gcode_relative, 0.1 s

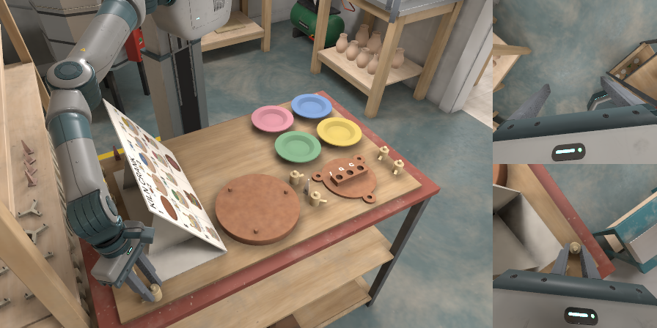R 628 -753 867, 24 10 -97, 38 -93 0, 26. L 512 732 987, 0 0 -100, 50 -86 0, 128. Base. Camera 1039 -910 1640, -45 55 -70, 77 63 -1

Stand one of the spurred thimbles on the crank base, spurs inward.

T1 G91 G1 X-0.8 Y-2.1 Z9.9 A0.0 B0.1 C0.0 S16.6
